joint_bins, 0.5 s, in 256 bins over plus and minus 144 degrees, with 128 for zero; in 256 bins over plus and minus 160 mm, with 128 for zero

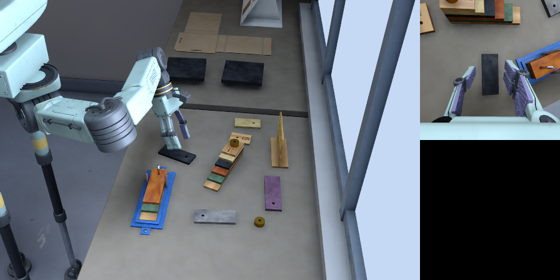R joints 39 109 -81 136 -90 98 114, 587 120 64, 36 -22 -91, -31 -95 10, 58. Torso joints 562. Base. Camera 885 -1007 971, -14 77 -62, 98 19 2

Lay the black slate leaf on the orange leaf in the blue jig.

133 119 126 118 135 124 113 123 128 128 128 128
